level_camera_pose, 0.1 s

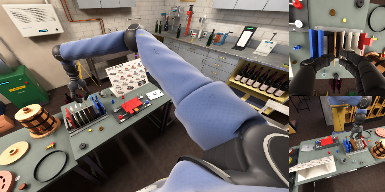R -480 572 593, -7 99 -7, -78 -10 -62, 11, tips 0 -17 177, 15 16 178, -15 16 178. Base. Camera 777, 0 67 74, 100 0 0
R380643398493599493422490438011t500500500i500500500m500500500 B500500500

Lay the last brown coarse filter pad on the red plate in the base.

R380645399492599494422490438011
